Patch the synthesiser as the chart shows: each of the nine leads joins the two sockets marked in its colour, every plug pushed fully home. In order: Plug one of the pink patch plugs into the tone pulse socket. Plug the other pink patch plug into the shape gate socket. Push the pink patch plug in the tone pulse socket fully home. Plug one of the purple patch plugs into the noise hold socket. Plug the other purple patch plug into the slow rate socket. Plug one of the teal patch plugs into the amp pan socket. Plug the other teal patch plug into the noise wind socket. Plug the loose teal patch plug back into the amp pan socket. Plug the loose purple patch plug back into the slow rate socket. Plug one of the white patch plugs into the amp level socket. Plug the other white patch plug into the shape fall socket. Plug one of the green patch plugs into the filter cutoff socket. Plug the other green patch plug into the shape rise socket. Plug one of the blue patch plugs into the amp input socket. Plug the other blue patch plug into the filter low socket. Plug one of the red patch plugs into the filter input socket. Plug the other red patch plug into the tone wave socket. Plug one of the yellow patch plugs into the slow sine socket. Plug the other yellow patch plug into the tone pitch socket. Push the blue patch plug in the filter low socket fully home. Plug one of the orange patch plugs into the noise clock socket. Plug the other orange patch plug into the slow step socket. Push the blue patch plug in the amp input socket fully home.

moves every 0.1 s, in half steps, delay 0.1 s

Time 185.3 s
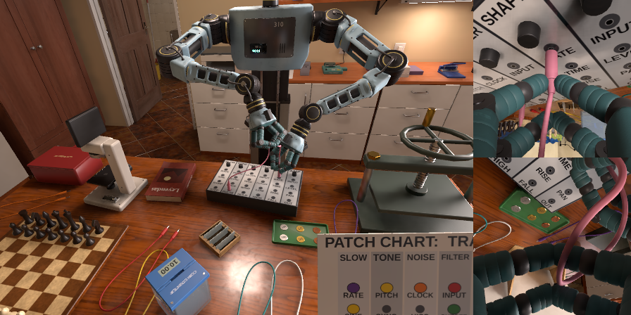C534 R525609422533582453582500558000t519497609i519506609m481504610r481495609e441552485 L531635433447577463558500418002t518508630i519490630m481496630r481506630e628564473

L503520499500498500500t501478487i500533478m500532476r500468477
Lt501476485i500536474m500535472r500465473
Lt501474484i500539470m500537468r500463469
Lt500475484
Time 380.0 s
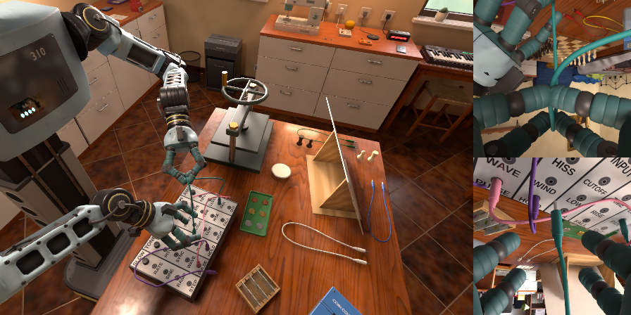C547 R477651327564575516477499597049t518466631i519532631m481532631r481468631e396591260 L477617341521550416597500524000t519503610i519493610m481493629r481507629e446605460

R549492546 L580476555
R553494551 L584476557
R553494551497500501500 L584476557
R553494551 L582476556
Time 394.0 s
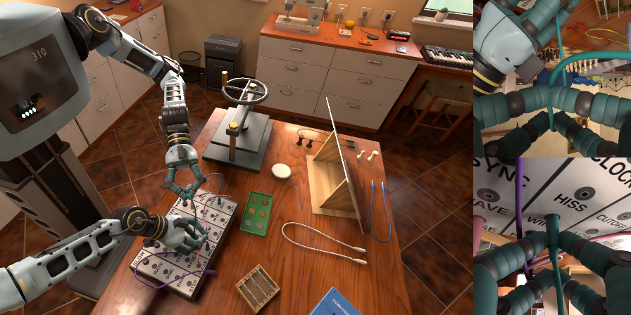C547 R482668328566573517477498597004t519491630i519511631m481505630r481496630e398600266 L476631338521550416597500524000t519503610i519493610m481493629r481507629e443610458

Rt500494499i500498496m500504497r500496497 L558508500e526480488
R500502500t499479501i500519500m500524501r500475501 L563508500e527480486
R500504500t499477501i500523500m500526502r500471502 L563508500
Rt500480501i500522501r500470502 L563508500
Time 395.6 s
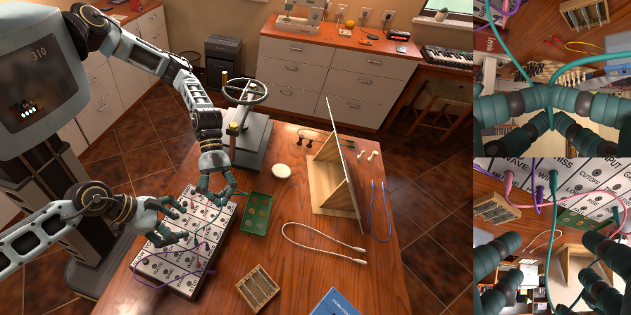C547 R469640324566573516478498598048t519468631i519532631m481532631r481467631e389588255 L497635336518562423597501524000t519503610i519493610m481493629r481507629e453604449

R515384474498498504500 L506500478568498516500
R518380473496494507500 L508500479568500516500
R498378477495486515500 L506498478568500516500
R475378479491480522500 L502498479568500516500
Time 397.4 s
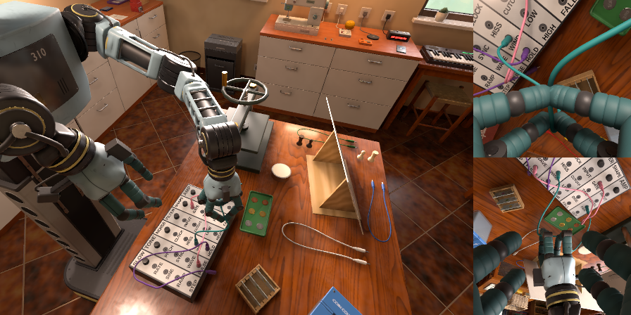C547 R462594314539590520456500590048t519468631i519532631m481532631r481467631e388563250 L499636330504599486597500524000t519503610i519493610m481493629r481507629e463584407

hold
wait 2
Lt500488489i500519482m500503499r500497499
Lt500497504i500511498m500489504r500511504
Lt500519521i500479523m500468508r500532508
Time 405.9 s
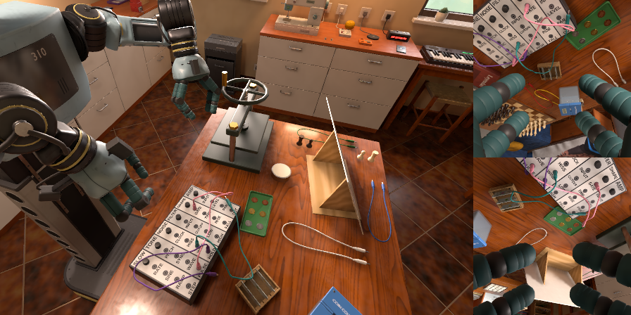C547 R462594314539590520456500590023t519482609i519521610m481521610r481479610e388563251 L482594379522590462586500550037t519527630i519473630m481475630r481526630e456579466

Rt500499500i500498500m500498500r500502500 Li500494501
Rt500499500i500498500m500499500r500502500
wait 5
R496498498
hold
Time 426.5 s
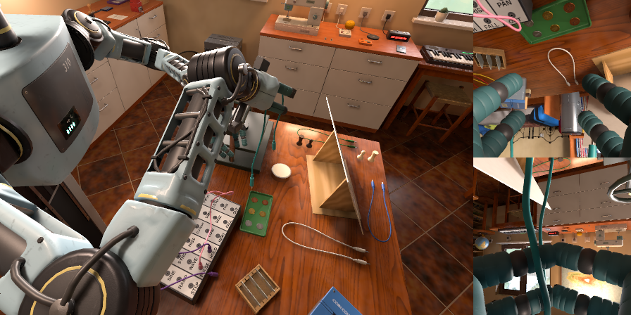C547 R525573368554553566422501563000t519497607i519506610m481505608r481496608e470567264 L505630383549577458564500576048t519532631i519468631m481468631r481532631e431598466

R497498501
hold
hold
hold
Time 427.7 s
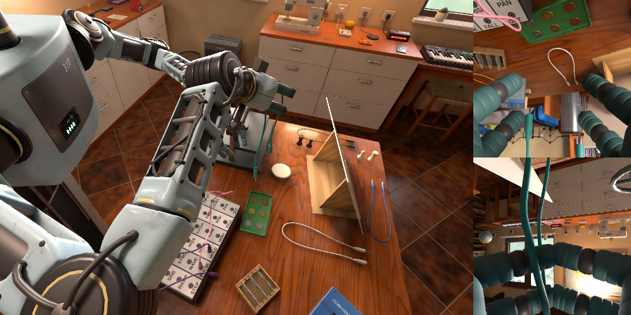C547 R525573368555550567423500564000t519497607i519506610m481505608r481496608e469569263 L505630383549577458564500576048t519532631i519468631m481468631r481532631e431598466

hold
hold
hold
hold
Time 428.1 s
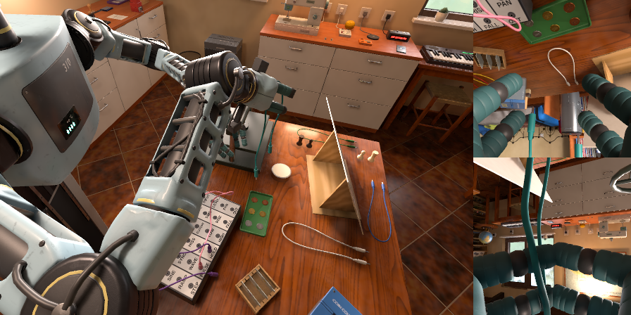C547 R525573368555550567423500564000t519497607i519506610m481505608r481496608e469569263 L505630383549577458564500576048t519532631i519468631m481468631r481532631e431598466

hold
hold
hold
hold
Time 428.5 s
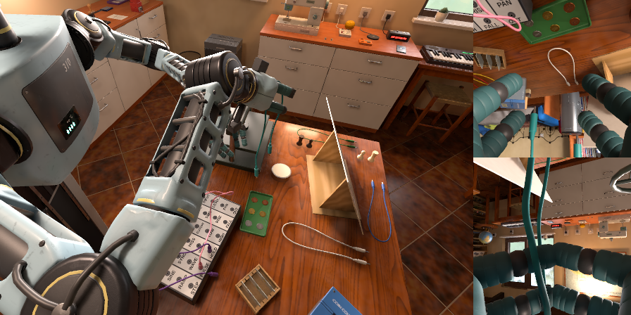C547 R525573368555550567423500564000t519497607i519506610m481505608r481496608e469569263 L505630383549577458564500576048t519532631i519468631m481468631r481532631e431598466

hold
hold
hold
hold
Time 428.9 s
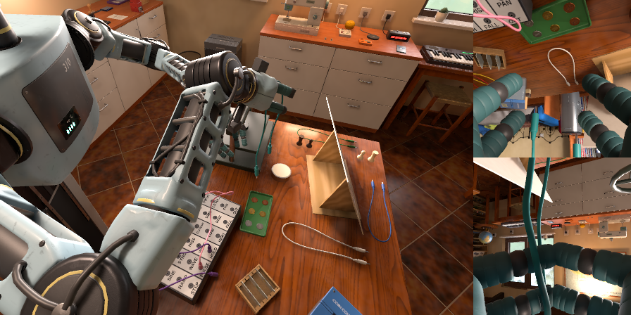C547 R525573368555550567423500564000t519497607i519506610m481505608r481496608e469569263 L505630383549577458564500576048t519532631i519468631m481468631r481532631e431598466

hold
L511492474496500494500t500495500i500505500m500505500r500495500
L524484452493500488500
R498498499 L535476433491500482500t500495500i500505500m500505500r500495500
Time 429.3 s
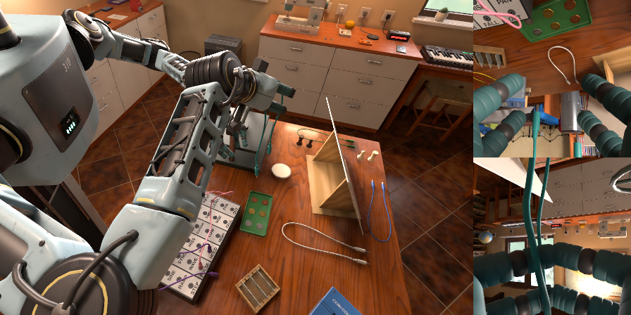C547 R525573368555550567423500564000t519497607i519506610m481505608r481496608e469569263 L506630381550575458564500576043t519530631i519470631m481470631r481530631e432598466

L538476427489500481500t500494500i500505500m500506500r500495500
L541478431490500484500i500505500m500506500r500495500
L543482436491500487500t500496499i500505499m500505499r500495499
L546488442t500488496i500519494m500518494r500481494
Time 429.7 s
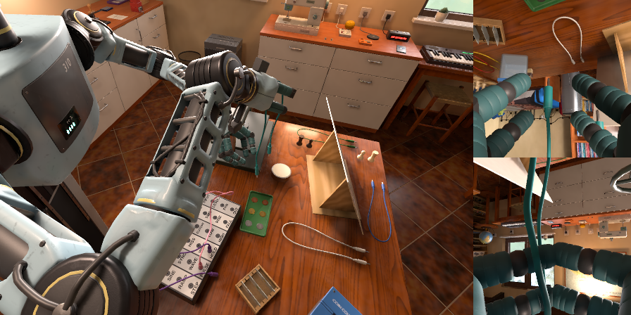C547 R525573368555550567423500564000t519497607i519506610m481505608r481496608e469569263 L513626370557568453565498576031t519523631i519476631m481476631r481524631e438602458

L547494450t500499500i500502500m500501500r500499500
L543496459
L533498469
L518498482i500496501
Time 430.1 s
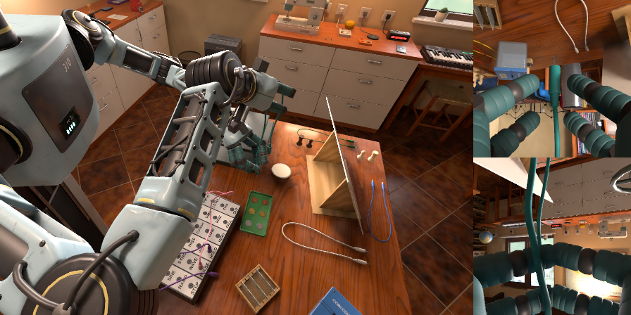C547 R525573368555550567423500564000t519497607i519506610m481505608r481496608e470569263 L521625361558566452565498576024t519521631i519481630m481480631r481520631e444604449

Lt500501500
hold
hold
hold
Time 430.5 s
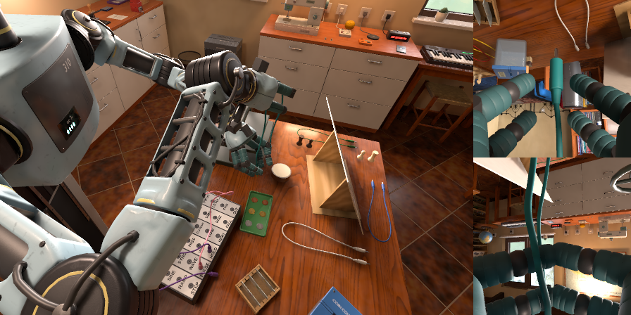C547 R525573368555550567423500564000t519497607i519506610m481505608r481496608e469569263 L523625360559566452564498576027t519522631i519478631m481478631r481522631e446604447

hold
L501498503
L502498505
L503498508
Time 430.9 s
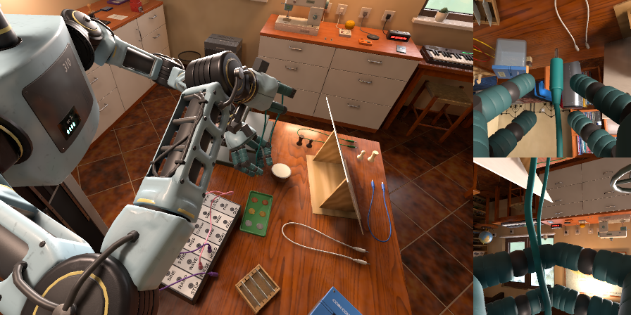C547 R525573368555550567423500564000t519497607i519506610m481505608r481496608e469569263 L523625360559566452564498576027t519522631i519478631m481478631r481522631e446604447

hold
hold
hold
hold
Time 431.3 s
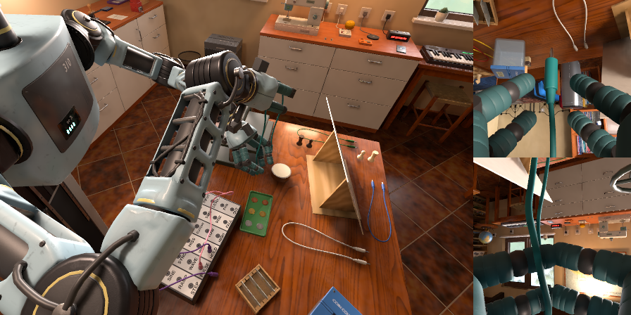C547 R525573368555550567423500564000t519497607i519506610m481505608r481496608e469569263 L524625361559566452564498576027t519522631i519478631m481478631r481522631e446604447

hold
L496500500
hold
hold
hold
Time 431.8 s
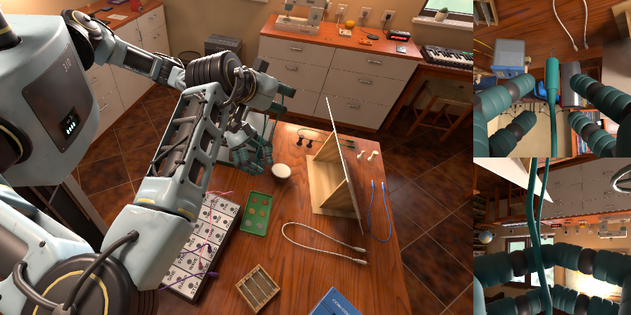C547 R525573368555550567423500564000t519497607i519506610m481505608r481496608e469569263 L523625361559565452564498576027t519522631i519478631m481478631r481522631e446604447

Lt500495500i500505500m500505500r500495500
L497498501
Lt500495500m500505500r500495500
Lt500495500i500505500m500505500r500495500
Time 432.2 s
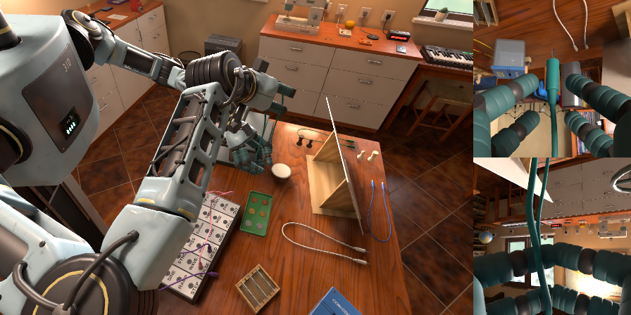C547 R525573368555550567423500564000t519497607i519506610m481505608r481496608e469569263 L523625361559566452564498576020t519518631i519482631m481482631r481518631e446604447

Lt500495500i500505500m500505500r500495500
Lt500495500m500505500r500495500
Lt500495500i500505500m500505500r500495500
Lt500495500i500505500m500505500r500495500
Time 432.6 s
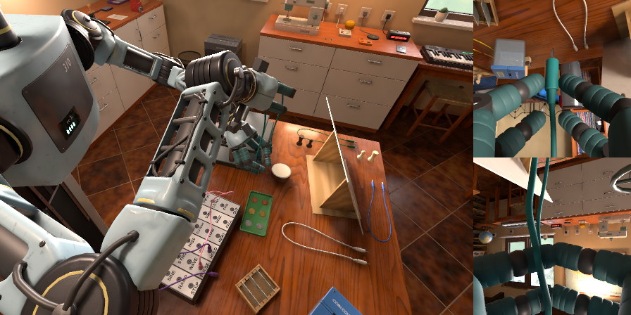C547 R525573368555550567423500564000t519497607i519506610m481505608r481496608e469569263 L523625361559566452564498576009t519512631i519487631m481487631r481513631e446604447

Lt500501500i500499500m500505500r500495500
Lt500501500m500505500r500495500
Li500500499m500505500r500495500
Lt500487494i500518492m500515492r500486492
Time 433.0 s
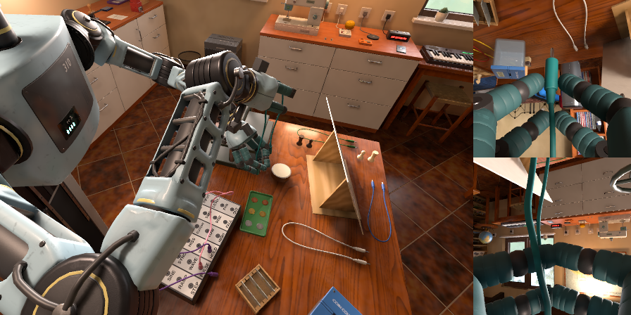C547 R525573368555550567423500564000t519497607i519506610m481505608r481496608e469569263 L523625361559566452564498576010t519512632i519486631m481493631r481507631e446604447

Lt500477488i500533482m500528481r500472481
Lt500471482i500541470m500536469r500464469
Lt500473483i500540471r500465471
Lm500534471
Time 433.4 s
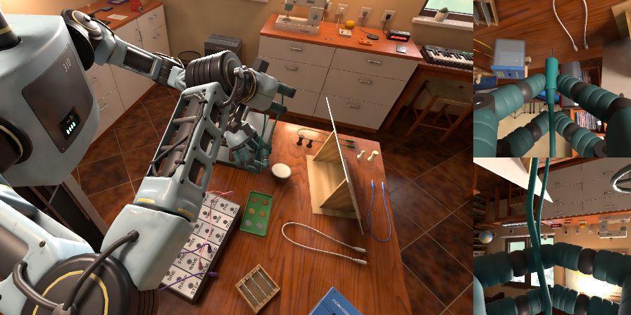C547 R525573368555550567423500564000t519497607i519506610m481505608r481496608e469569263 L523625361559566452564498576004t519509630i519489630m481496630r481505630e446604447

Lt500474484
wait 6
L497498501
L494498504
L481492515
L465486530e481490535
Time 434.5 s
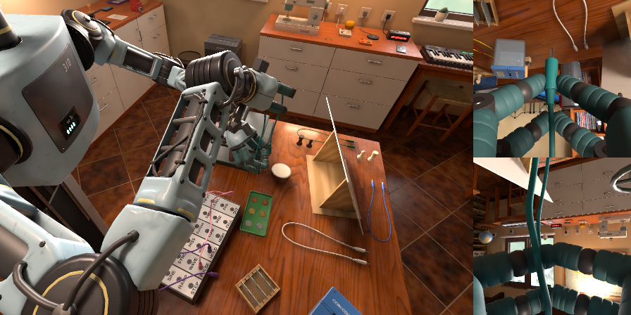C547 R525573368555550567423500564000t519497607i519506610m481505608r481496608e469569263 L523625361559565452564498576004t519509630i519489630m481496630r481505630e446604447

L448478548e466486555
L432474560e455480569
L424470569
L422470568
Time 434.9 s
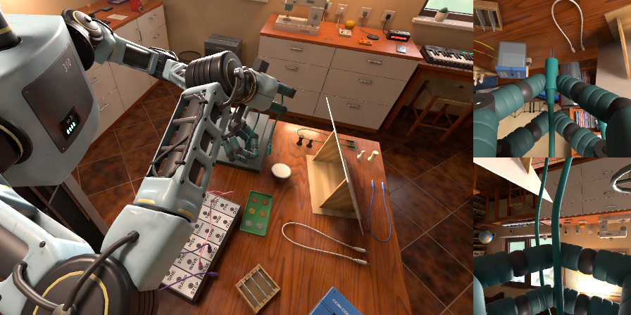C547 R525573368555550567423500564000t519497607i519506610m481505608r481496608e469569263 L514621369559565452564498577004t519509630i519489630m481496630r481505630e441602455

L433472559
L447478545
L467486526
hold
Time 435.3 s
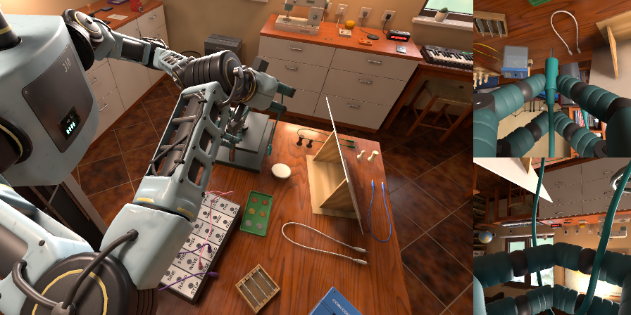C547 R525572368555550567423500564000t519497607i519506610m481505608r481496608e469569263 L504617379559565452564498577003t519509630i519489630m481496630r481505630e431598466

L494498504
hold
hold
hold
hold
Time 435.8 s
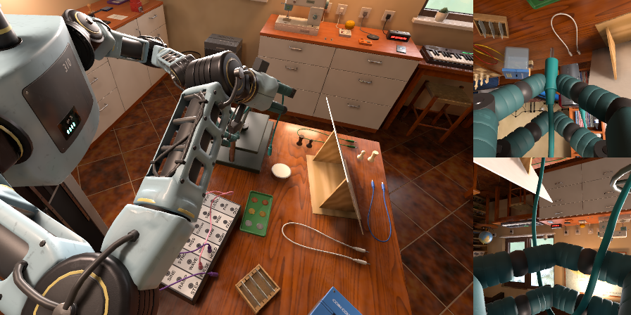C547 R525573368555550567423500564000t519497607i519506610m481505608r481496608e470569263 L503617380559565452564498576003t519509630i519489630m481496630r481505630e429597468

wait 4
Lt500475485i500540470
hold
hold
Lt500476486i500538472m500533474r500467474
Lt500488494i500521489m500518489r500482489
Lt500501500i500499500m500499500r500501500
Lt500502500i500498500m500498500r500502500
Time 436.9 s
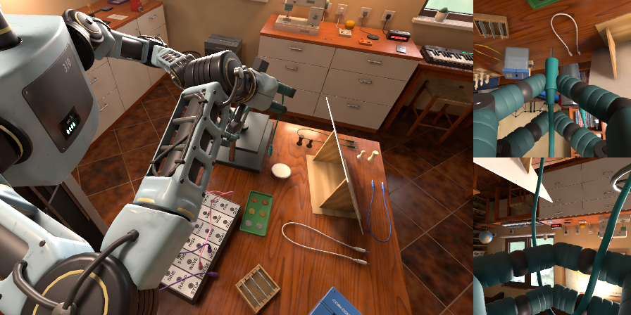C547 R525573368555550567423500564000t519497607i519506610m481505608r481496608e470569263 L503617380559565452564498576004t519509630i519489630m481495630r481505630e429597468

Lt500504500i500496500m500496500r500504500
Lt500511500i500489500m500486500r500513500
Lt500523500i500478499m500476500r500523500
Lt500517501i500484500r500521501
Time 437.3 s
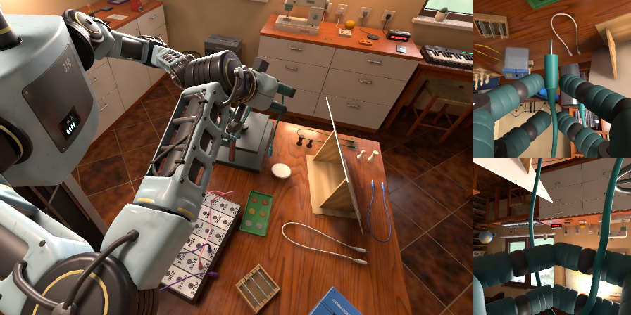C547 R525573368555550567423500564000t519497607i519506610m481505608r481496608e470569263 L503617380559565452564498576015t519515630i519484631m481490630r481511630e429597468

Lm500486500
hold
Lr500503500
hold
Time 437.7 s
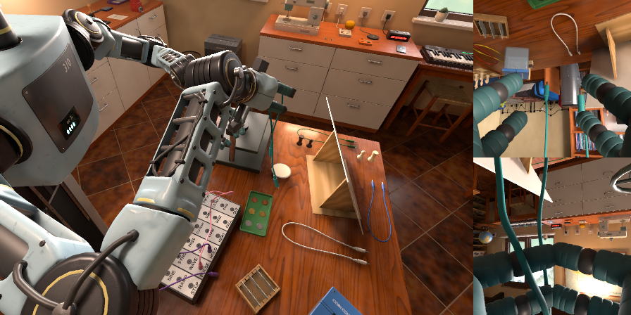C547 R525573368555550567423500564000t519497607i519506610m481505608r481496608e470569263 L503617380559565452564498576047t519532631i519468631m481469631r481530631e429597468

hold
hold
hold
L503504495502500501500
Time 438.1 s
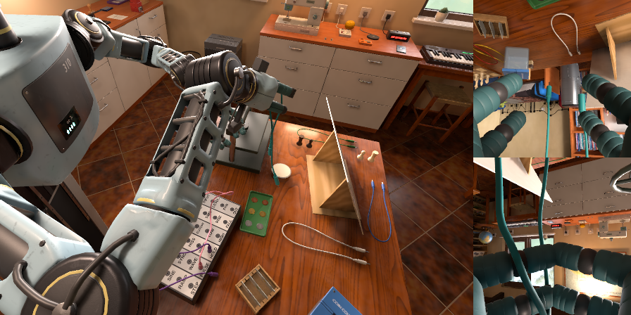C547 R525573368555550567423500564000t519497607i519506610m481505608r481496608e470569263 L503617380559565452564498576048t519532631i519468631m481468631r481532631e429597468

L511514487504500506500
L522526477508500511500
L533536469512500517500
L534538468512500517500
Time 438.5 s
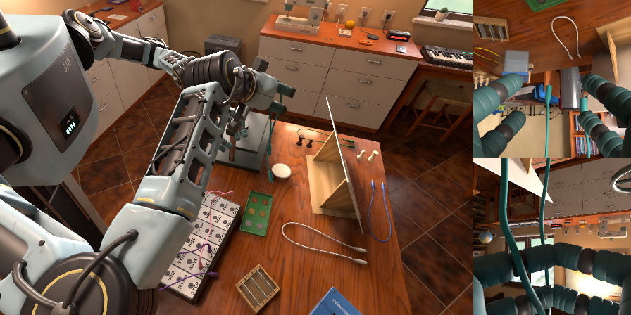C547 R525573368555550567423500564000t519497607i519506610m481505608r481496608e470569263 L504619378557568453565499576048t519532631i519468631m481468631r481532631e432598466

L528534471510500516500
L517522479508498511500
L507510490
hold
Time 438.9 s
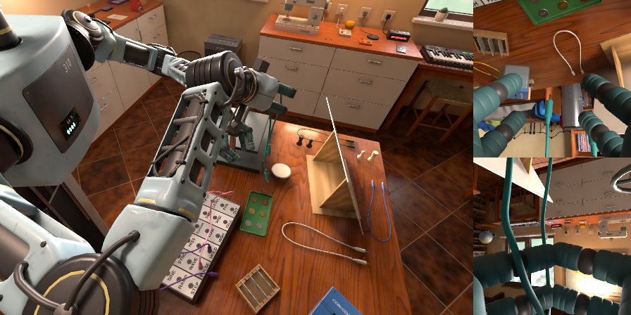C547 R525573368555550567423500564000t519497607i519506610m481505608r481496608e470569263 L510625373550576458565500576048t519532631i519468631m481468631r481532631e440600458

L497500501500500500500
L497500501
hold
hold
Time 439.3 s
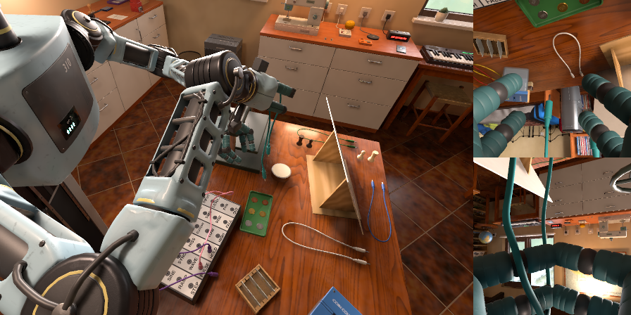C547 R525573368555550567423500564000t519497607i519506610m481505608r481496608e469569263 L510625373550576459564500577048t519532631i519468631m481468631r481532631e441601457

hold
hold
hold
hold
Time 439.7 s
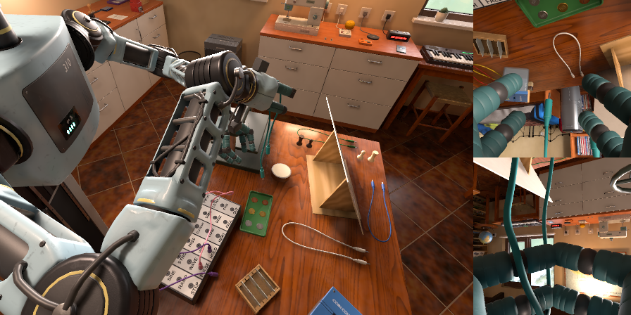C547 R525573368555550567423500564000t519497607i519506610m481505608r481496608e469569263 L510626373550576459564500577048t519532631i519468631m481468631r481532631e441601457

hold
hold
hold
hold
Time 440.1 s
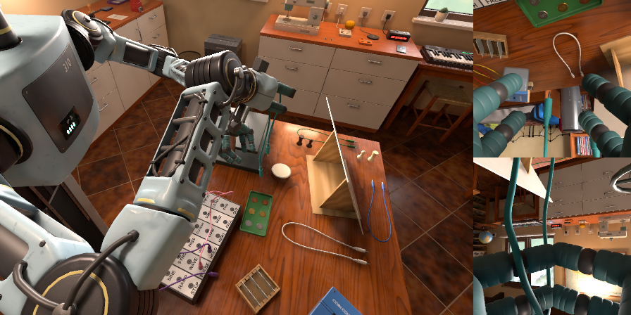C547 R525573368555550567423500564000t519497607i519506610m481505608r481496608e469569263 L510626373550576459564500577048t519532631i519468631m481468631r481532631e441601457

hold
hold
hold
hold
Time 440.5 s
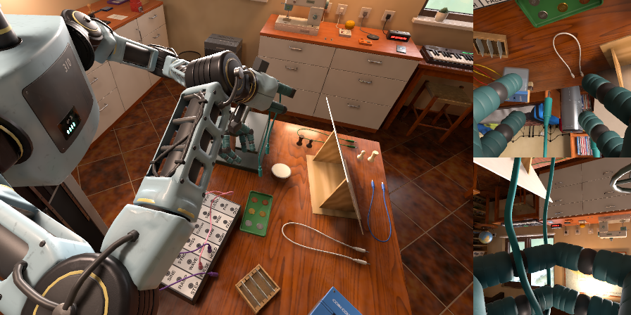C547 R525573368555550567423500564000t519497607i519506610m481505608r481496608e469569263 L510626373550576459564500577048t519532631i519468631m481468631r481532631e441601457

hold
L514496480497500487500t500496500i500503500m500503500r500496500
L531492460495502478500t500495500i500510500m500510500r500495500
L542492447495502473500t500495500m500505500r500495500
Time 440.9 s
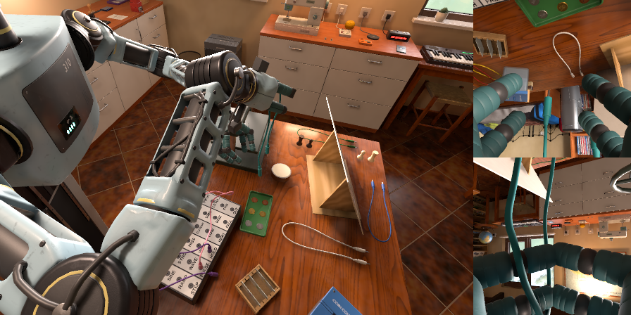C547 R525573368555550567423500564000t519497607i519506610m481505608r481496608e469569263 L511625372551576458564499577047t519531631i519468631m481469631r481531631e441601457

L546492447495502478500t500494500i500505500m500505500r500495500
L547494450t500495500i500503500m500504500r500495500e530504457
L546496456497500492500t500498500m500501500r500498500
L540496464t500492498i500513497m500512497r500488497
